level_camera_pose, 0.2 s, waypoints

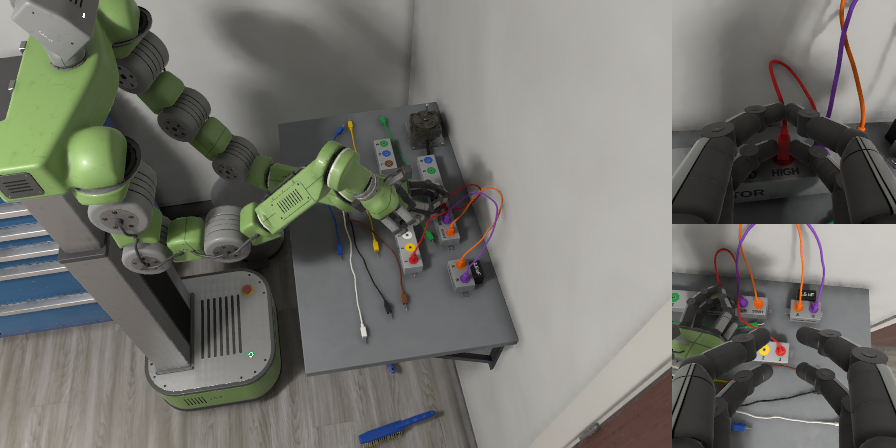R 97 1003 702, 57 82 11, 24 -3 -97, 21, tips 18 -19 147, 18 19 147, -18 19 147, -18 -19 147. L 207 1178 866, 99 17 0, 0 -3 -100, 0, tips 18 6 146, 18 -5 146, -18 -12 145, -18 12 145. Base. Camera 1246, -5 82 56, 100 6 0
R524751426557582511524497403021t500500500i500500500m500500500r500500500 L552795467599517500500497400000t500500500i500500500m500500500r500500500 B500500500

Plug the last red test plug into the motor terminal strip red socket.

R524755424551585514537493408021 L552795467598518500500497400019t500512500i500486500m500493501r500507501
